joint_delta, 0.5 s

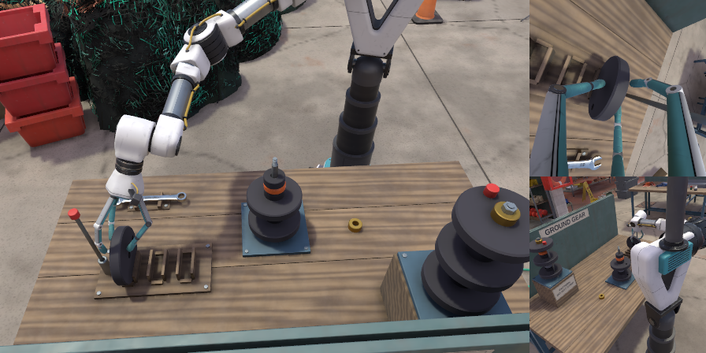R joints 65 43 -66 56 54 -57 90, 813 -516 133, 48 -15 -86, 20 -94 28, 55, tips 0 -34 200, 29 17 199, -29 17 199. Torso joints 392. Base. Camera 1242 7 971, -65 -20 -73, -28 96 -1

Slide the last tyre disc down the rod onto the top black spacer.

R500500500500500500500487t500504499i493496500m507496500 B500500500
